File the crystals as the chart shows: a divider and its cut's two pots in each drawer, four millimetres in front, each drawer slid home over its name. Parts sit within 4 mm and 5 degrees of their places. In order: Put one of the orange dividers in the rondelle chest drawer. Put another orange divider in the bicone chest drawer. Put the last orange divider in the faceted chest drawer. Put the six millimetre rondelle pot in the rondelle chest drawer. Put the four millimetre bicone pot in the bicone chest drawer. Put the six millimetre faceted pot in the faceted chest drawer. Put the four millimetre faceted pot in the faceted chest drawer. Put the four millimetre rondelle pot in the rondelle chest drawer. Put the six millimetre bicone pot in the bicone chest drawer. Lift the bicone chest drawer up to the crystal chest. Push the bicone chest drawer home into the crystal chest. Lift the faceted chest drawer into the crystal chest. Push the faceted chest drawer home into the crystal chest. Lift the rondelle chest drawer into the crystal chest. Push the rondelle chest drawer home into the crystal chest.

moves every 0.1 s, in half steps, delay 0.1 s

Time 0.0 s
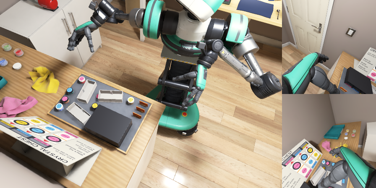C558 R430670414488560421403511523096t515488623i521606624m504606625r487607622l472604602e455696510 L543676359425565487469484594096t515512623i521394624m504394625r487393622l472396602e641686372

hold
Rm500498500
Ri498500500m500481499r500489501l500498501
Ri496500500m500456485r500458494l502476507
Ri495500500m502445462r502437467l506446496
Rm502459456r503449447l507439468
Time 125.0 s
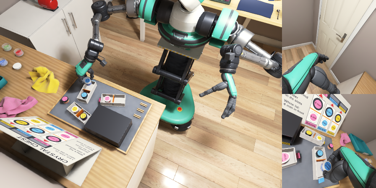C558 R425727408499600499420499440019t515522624i515568626m507545564r490542557l479541551e440688509 L574676343437565457433484573096t515512623i521394624m504394625r487393622l472396602e661680398

hold
hold
R498508499
R496518498502500501500
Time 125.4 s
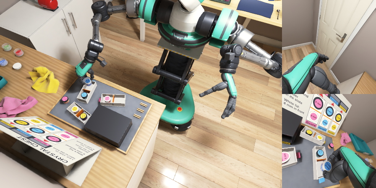C558 R425728408500600500420499440019t515522624i515568626m507545564r490542557l479541551e440688509 L574676343437565457433484573096t515512623i521394624m504394625r487393622l472396602e661680398

R498530499
R501534498
R500534500
R500530500
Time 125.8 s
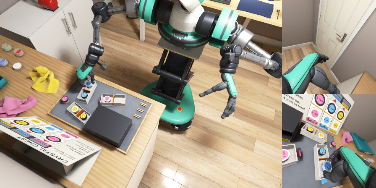C558 R425734408499600500420500440019t515522624i515568626m507545564r490542557l479541551e440690509 L574676343437565457433484573096t515512623i521394624m504394625r487393622l472396602e661680398

R500524500
R502516501t500506499i500495499r500501499
R501508503t500502500i500498500r500501500
Rt500499500i500501500r500499500
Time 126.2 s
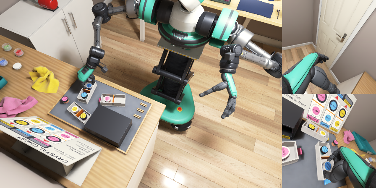C558 R425739408499600500420499440019t515522624i515568626m507545564r490542557l479541551e441691509 L574676343437565457433484573096t515512623i521394624m504394625r487393622l472396602e661680398

Rt500498500i500501500r500499500
Rt500498500i500502500
Rt500498500
R500500500t500498500
Rt500497500i500501500
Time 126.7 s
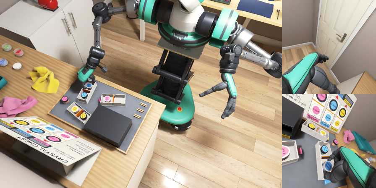C558 R425739408499600500420500440022t515520624i515570626m507545564r490541557l479541551e441691509 L574676343437565457433484573096t515512623i521394624m504394625r487393622l472396602e661680398

hold
Rt500497500i501502500
Rt500497500
Ri501503500
Rt500496500i500503500
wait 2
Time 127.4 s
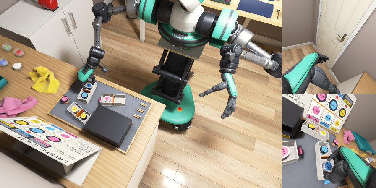C558 R425739408499600500420500440023t515520624i516570625m507545564r490541557l479541551e441691509 L574676343437565457433484573096t515512623i521394624m504394625r487393622l472396602e661680398

Ri500503500
R500498500i500504500
R500488500t500495500
R498474499t499494501i499505501
R485458490500496500500i499503501
R467450476500494500500i500501500
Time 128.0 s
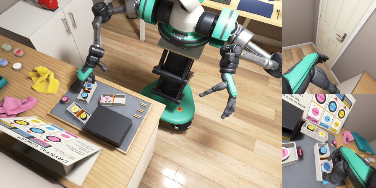C558 R424735408499600500420500440030t515515624i515575626m507545564r490541557l479541551e441691509 L574676343437565457433484573096t515512623i521394624m504394625r487393622l472396602e661680398

R445462459500490500500t500503500m500499504r500500503l500498502
R426482447500486500500i500501500m500500506r500499503l500498505
R416494440500484500500m500500506r500501505l500499504
R415496439499482502500t500500499i499502500m500500506r500499505l500500503
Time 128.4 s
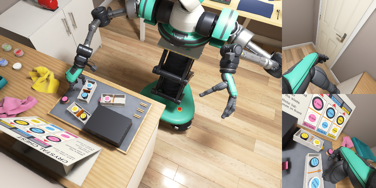C558 R412729399500600501426501433028t515516625i515576626m507544568r490541560l478539555e440692501 L574676343437565457433484573096t515512623i521394624m504394625r487393622l472396602e661680398

R421498444499484502500t500499500
R432502453499488502500m500499503r500499503l500500502
R453510466498492504500i500501500m500500502r500500502
R472516481498494504500l501500502
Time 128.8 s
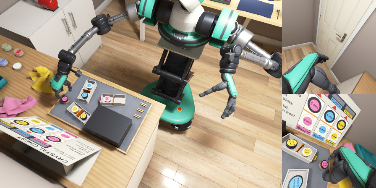C558 R396729388500600501433501425030t515516625i515577626m507543573r490540564l478540557e442694485 L574676342437565457433484573096t515512623i521394624m504394625r487393622l472396602e661680398

R488514493r500500501
R496510500e498498504
Rl500500501
hold
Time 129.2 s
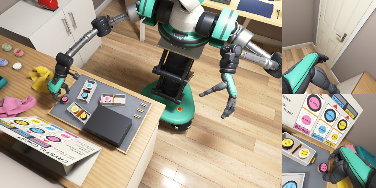C558 R394732386499600501435500424030t515516625i515578626m507544574r490540566l479540559e443694482 L574676343437565457433484573096t515512623i521394624m504394625r487393622l472396602e661680398

hold
R500508500
R499516502498500499500
R501526503
R501530503497502501500
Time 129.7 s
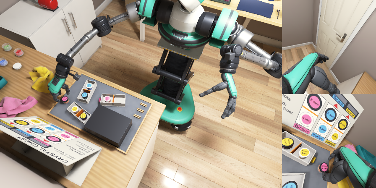C558 R394734386499600500435500424030t515516625i515578626m507544574r490540566l478540559e443695483 L574676343437565457433484573096t515512623i521394624m504394625r487393622l472396602e661680398

R502526501
R500518500500500500500
R500508500
hold
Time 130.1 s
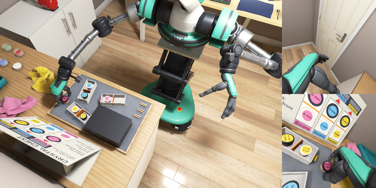C558 R394739386499600499434499425030t515516625i515578626m507544574r490540566l478540559e443697484 L574676343437565457433484573096t515512623i521394624m504394625r487393622l472396602e661680398

hold
Rt500503500i500496500
Rt500506500i500494500
Ri500494500
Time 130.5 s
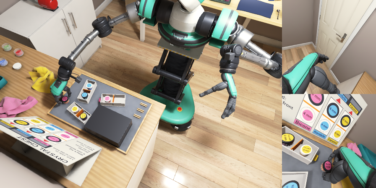C558 R394739386499600499434499425028t515517625i515576626m507544574r490540566l478540559e443697484 L574676343437565457433484573096t515512623i521394624m504394625r487393622l472396602e661680398

Rt500505500i500494500
Rt500505500i500494500
Rt500505500i500493500
Rt500502499i500497499
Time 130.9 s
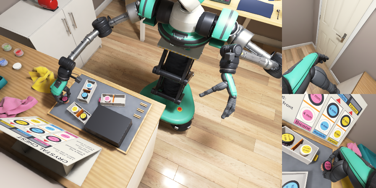C558 R394739386499600499434499425019t515522625i515570626m507544574r490540566l478540559e443697484 L574676343437565457433484573096t515512623i521394624m504394625r487393622l472396602e661680398

Rt500506498i501493498m500500498r500500499l501500499
R500498500t501509498i502491498m500500497r500500497l501500497
R500486500m500500497
R504470500i501492498m500500497r500500497
R521452500500502500500m500500497r500500497l500500498
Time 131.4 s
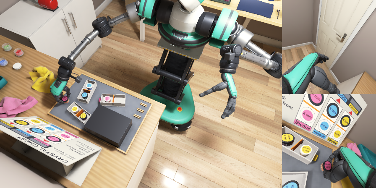C558 R394739386499600499434499425018t515523624i516569626m507544572r490540563l479540557e443696483 L574676342437565457433484573096t515512623i521394624m504394625r487393622l472396602e661680398

R543442500500504500500m500500497l500500498
R573452498500506500500m500500497r500500497l500500498
R598470500500508500500m500500497r500500497l500501498
R609484499500510500500e497500514
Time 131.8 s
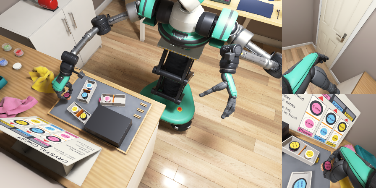C558 R403728386499600499432498426018t515523624i515568625m507544568r490540560l479540555e442694486 L574676343437565457433484573096t515512623i521394624m504394625r487393622l472396602e661680398

R611488500501512498500m500500497r500501498l500501498
R612490498501510498500
R615490497501510498500
R615490497501510498500m500501499r500502499l500501499
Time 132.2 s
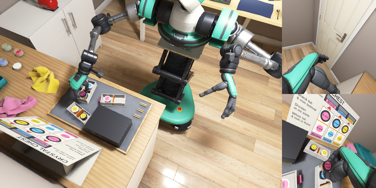C558 R426725386498600498427498432019t515523624i515568625m507544565r490540558l478541552e442695488 L574676343437565457433484573096t515512623i521394624m504394625r487393622l472396602e661680397

R615488497501510498500
R612488498503510499500
R612490498503510499500e518508449
R607498498501510498500e521510448
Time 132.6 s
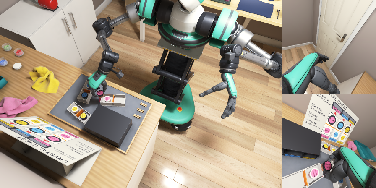C558 R449722386498600498422498438019t515523624i515568625m507545564r490542557l478542551e445698481 L574676343437565457433484573096t515512623i521394624m504394625r487393622l472396602e661680397

R597508497501510498500e524514451
R566522499
R532528499500502500500
R511526501
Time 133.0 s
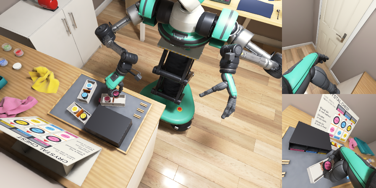C558 R469724385499600499418498443019t515523624i515568625m507545564r490542557l478542551e449701472 L574676342437565457433484573096t515512623i521394624m504394625r487393622l472396602e661680397

R504516502
hold
R500502500
hold
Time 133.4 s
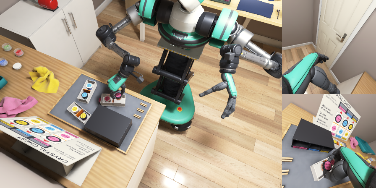C558 R470728385499600499418498443019t515523624i515568625m507545564r490542557l478542551e450703472 L574676343437565457433484573096t515512623i521394624m504394625r487393622l472396602e661680398

hold
hold
R499508502503500499500
R499518502
R502528501
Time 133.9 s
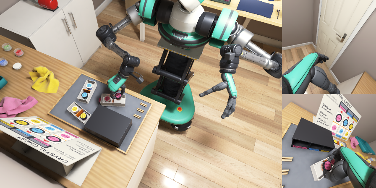C558 R470729385499600500418499443019t515523624i515568625m507545564r490542557l478542551e450703472 L574676343437565457433484573096t515512623i521394624m504394625r487393622l472396602e661680398

R502534501
R499532502
R499528502
R500522500
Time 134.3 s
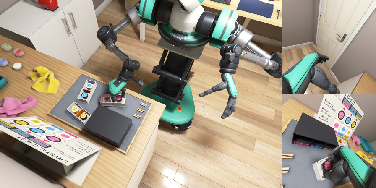C558 R470736385499600500418499443019t515523624i515568625m507545564r490542557l478542551e450705474 L574676342437565457433484573096t515512623i521394624m504394625r487393622l472396602e661680398

R500516500t501506499i501494499
R502508501t500502500i500498500
Rt500499500i500501500
Rt500499500i500501500
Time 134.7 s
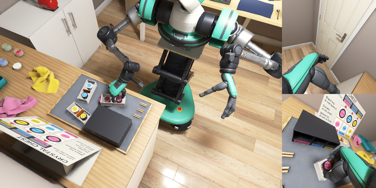C558 R470739385499600500418499443020t515522625i515569626m507545564r490542557l478542551e450706475 L574676342437565457433484573096t515512623i521394624m504394625r487393622l472396602e661680398

R500500500t500498500i500502500
Rt500498500
Rt500498500
Rt500498500i500502500
Rt500498500
hold
Rt500497500
hold
hold
Rt500497500
hold
hold
R500502500t500497500i501502499
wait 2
Rt500499501i500503501m499499511r500498509l501497508
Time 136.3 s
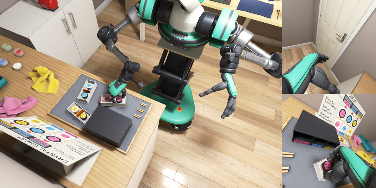C558 R470739385499600500418499443023t515520624i516571624m507545564r490542557l478542551e450706475 L574676343437565457433484573096t515512623i521394624m504394625r487393622l472396602e661680398

R502500501t500503500i500500501m499499510
R502490501t500508499i500495500m500499505r499499504l501499504
R501478498t500508499i500493499m500500497r499500497l500500498
R499458497t500502500i500498500m500500497r500500497
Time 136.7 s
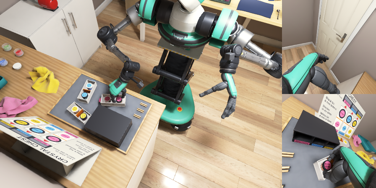C558 R470738386499600500418499443019t515523624i516570625m506543572r490540564l479539558e450706474 L574676343437565457433484573096t515512623i521394624m504394625r487393622l472396602e661680398

R500448500t500499500i500501500m500500498r500501498l500500498
R500454500m500500501r500501501l500500501
R500470500502500501500m500500502r500500502
R498482499t500499500i500501500l500500502
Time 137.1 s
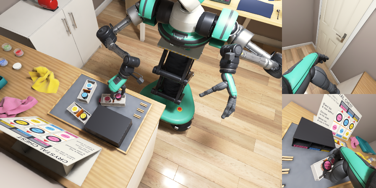C558 R470729385499600500418499443020t515522624i515571625m506543570r490541562l478539556e450704472 L574676343437565457433484573096t515512623i521394624m504394625r487393622l472396602e661680398

Rm500500502r500500502
R500496500l501500501
Rt500499500m500500502r500500502l500500502
Rm500500502r500500502
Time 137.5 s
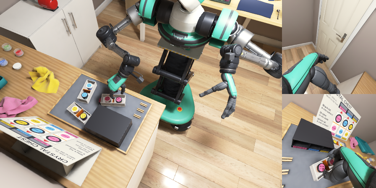C558 R470727385499600500418499443021t515522624i515572625m506543572r490541564l479539558e450703471 L574676343437565457433484573096t515512623i521394624m504394625r487393622l472396602e661680397

hold
Rl501500501
hold
B500501500
B500507500
B500519500
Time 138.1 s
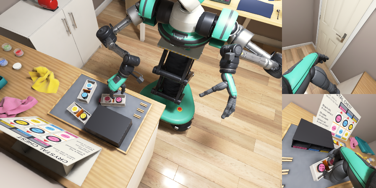C558 R470727385499600500418499443022t515521624i515572625m506543574r490541566l479539560e450703471 L574676342437565457433484573096t515512623i521394624m504394625r487393622l472396602e661680397

B499532500
B499542501
B499547501
B500548500
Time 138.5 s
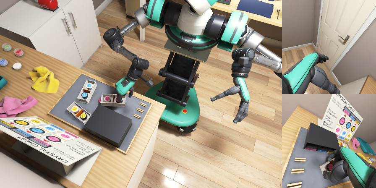C558 R484727379499600500418499443022t515521624i515572625m506543574r490541566l479539560e461703466 L588676336437565457433484573096t515512623i521394624m504394625r487393622l472396602e672680392

B500544500
B499535500
B499524500
hold
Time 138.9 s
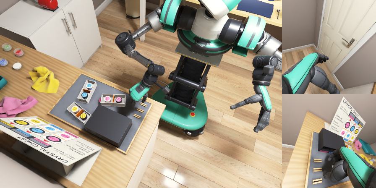C558 R499727371498600501418499443022t515521624i515572625m506543574r490541566l479539560e478703458 L604677328437564457433483573096t515512623i521394624m504394625r487393622l472396602e688680385

hold
hold
hold
hold
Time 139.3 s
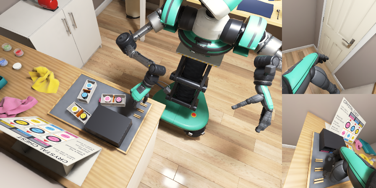C558 R499727371499600500418499443022t515521624i515572625m506543574r490541566l479539560e480703457 L603676329437565457433484573096t515512623i521394624m504394625r487393622l472396602e691680383

hold
hold
hold
hold
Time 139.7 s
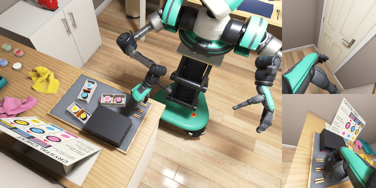C558 R500727371499600500418499443022t515521624i515572625m506543574r490541566l479539560e480703457 L605676328437564457433484573096t515512623i521394624m504394625r487393622l472396602e691680383

hold
hold
Rt500499501i500502501m500500502
Rt500492502i501510502m499501509
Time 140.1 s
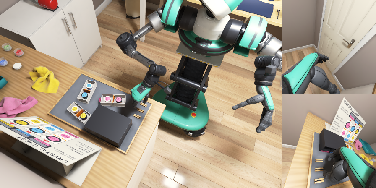C558 R500727371499600500418499443022t515521624i515573625m506543574r490541566l479539560e480703457 L604676328437565457433484573096t515512623i521394624m504394625r487393622l472396602e691680383

Rt500483502i501520502m498512533
Rt500474499i505523500m498541547
Rt501478498i506518498m499554540
Ri506513497m502544518
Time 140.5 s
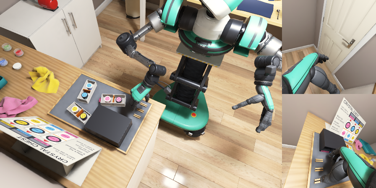C558 R500727371499600500418499443066t515500626i519596627m504566617r490541566l479539560e480703457 L604676328437565457433484573096t515512623i521394624m504394625r487393622l472396602e691680383

Rt500491498i504508498
Rm502513499
hold
hold
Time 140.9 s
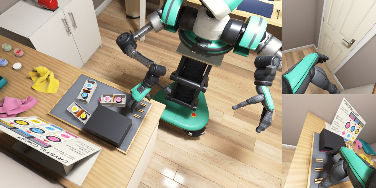C558 R500727371499600500418499443096t515488623i524605625m506602626r490541566l479539560e480703457 L604676328437565457433484573096t515512623i521394624m504394625r487393622l472396602e691680383

R494500503500496500500t500504501i500496501m500497500
R483500507500488500500i500495501
R466500513500478500500t500505501i500496500m500495500
R454500519500470500500t500506501i500501499m500496500
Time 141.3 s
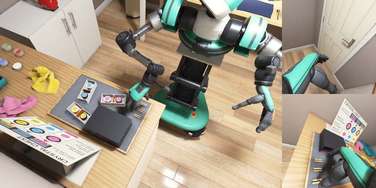C558 R498727372499600501422499438093t515492624i523597627m506602626r490541566l479539560e479703459 L604676328437565457433484573096t515512623i521394624m504394625r487393622l472396602e691680383

R446500521498466499500t500505500m500496500
R442502524499462497500t500505500i500505498m500495500
R440500523501460498500t499500500i501508498m500499500
R440500523500462500500t500505501i500504499m500497500r500500499l500500499
